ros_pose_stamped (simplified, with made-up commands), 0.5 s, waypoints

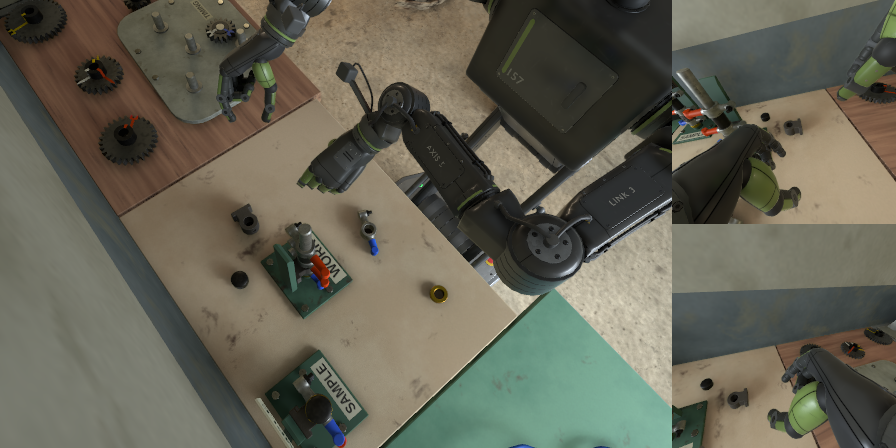R 503 -286 188, 31 41 -86, 79 -61 -1, 27, tips 15 18 124, 15 76 125, 6 43 74, -10 41 66, -21 39 60. L 446 -174 90, 10 -40 -91, -98 -22 -1, 30, tips 15 -15 124, 15 -78 125, 6 -43 74, -10 -40 66, -21 -39 60. Camera 688 134 796, -27 -26 -93, -78 62 6
right_pose: {position: {x: 0.5026, y: -0.2860, z: 0.1882}, orientation: {x: -0.864, y: -0.426, z: -0.239, w: 0.122}}
right_gripper: {position: 0.0267}
right_thumb: {thumb_x: 0.0147, thumb_y: 0.0180, thumb_z: 0.1242}
right_index: {index_x: 0.0148, index_y: 0.0758, index_z: 0.1252}
right_middle: {middle_x: 0.0065, middle_y: 0.0435, middle_z: 0.0738}
right_ring: {ring_x: -0.0097, ring_y: 0.0406, ring_z: 0.0662}
right_little: {little_x: -0.0210, little_y: 0.0388, little_z: 0.0597}
left_pose: {position: {x: 0.4458, y: -0.1742, z: 0.0898}, orientation: {x: 0.761, y: -0.613, z: 0.168, w: 0.129}}
left_gripper: {position: 0.0304}
left_thumb: {thumb_x: 0.0147, thumb_y: -0.0154, thumb_z: 0.1240}
left_index: {index_x: 0.0149, index_y: -0.0783, index_z: 0.1249}
left_middle: {middle_x: 0.0058, middle_y: -0.0434, middle_z: 0.0743}
left_ring: {ring_x: -0.0096, ring_y: -0.0403, ring_z: 0.0658}
left_little: {little_x: -0.0214, little_y: -0.0388, little_z: 0.0596}

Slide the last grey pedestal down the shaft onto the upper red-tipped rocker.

right_pose: {position: {x: 0.4901, y: -0.3559, z: 0.1842}, orientation: {x: -0.870, y: -0.414, z: -0.241, w: 0.115}}
right_gripper: {position: 0.0270}
right_thumb: {thumb_x: 0.0148, thumb_y: 0.0173, thumb_z: 0.1242}
right_middle: {middle_x: 0.0065, middle_y: 0.0438, middle_z: 0.0731}
right_ring: {ring_x: -0.0097, ring_y: 0.0406, ring_z: 0.0658}
right_little: {little_x: -0.0208, little_y: 0.0388, little_z: 0.0597}
left_pose: {position: {x: 0.5581, y: -0.1884, z: 0.0791}, orientation: {x: 0.763, y: -0.614, z: 0.158, w: 0.121}}
left_gripper: {position: 0.0301}
left_thumb: {thumb_x: 0.0148, thumb_y: -0.0159, thumb_z: 0.1240}
left_index: {index_x: 0.0149, index_y: -0.0777, index_z: 0.1249}
left_middle: {middle_x: 0.0057, middle_y: -0.0432, middle_z: 0.0737}
left_ring: {ring_x: -0.0097, ring_y: -0.0402, ring_z: 0.0658}
left_little: {little_x: -0.0212, little_y: -0.0388, little_z: 0.0597}
